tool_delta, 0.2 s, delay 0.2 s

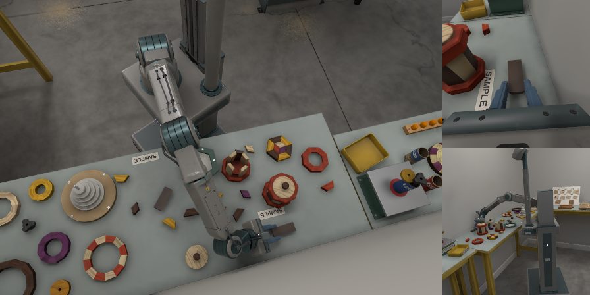R 256 1065 104, 79 58 22, 27 -1 -96, 31. Base. Camera 1097, 6 93 37, 100 -6 0

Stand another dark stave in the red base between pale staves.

R526455443490486540487 B500500500
